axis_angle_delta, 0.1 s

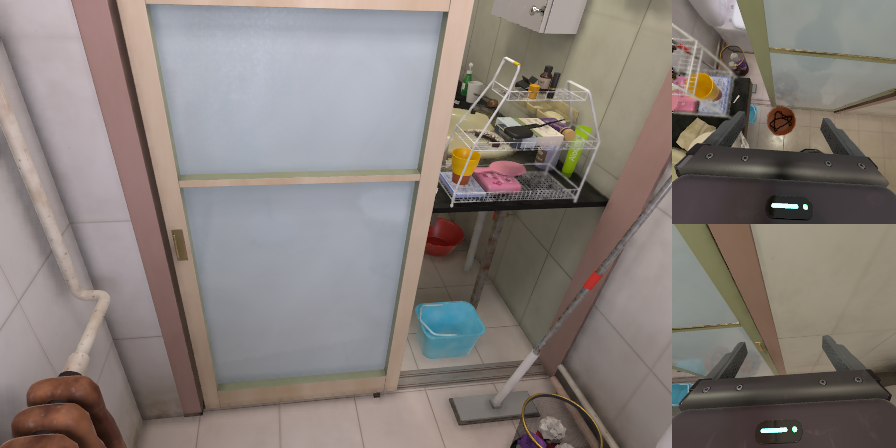R 498 -400 1194, 82 0 -57, 0 -100 0, 109. L 459 364 1183, 53 0 -85, 0 -100 0, 110. Camera 1818 22 1556, -82 13 -56, 13 99 4

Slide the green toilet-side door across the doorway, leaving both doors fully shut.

done
